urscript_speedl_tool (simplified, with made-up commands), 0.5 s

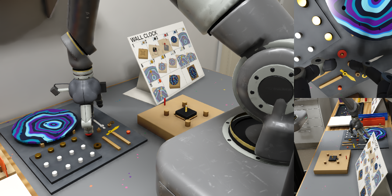R -193 481 768, 1 100 0, -12 0 99, 25, tips 0 -25 158, 30 124 157, 0 23 161, -30 125 157. Base. Camera 529, 0 44 90, 100 1 0

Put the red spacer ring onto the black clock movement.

speedl(in_tool([0.015, -0.002, 0.003, 0.00, 0.02, 0.06]), a=5)
rq_move(213)
set_thumb([0.000, 0.000, 0.000])
set_index([0.000, 0.000, 0.000])
set_middle([0.000, 0.000, 0.000])
set_ring([0.000, 0.000, 0.000])
set_base([0.000, 0.000, 0.000])
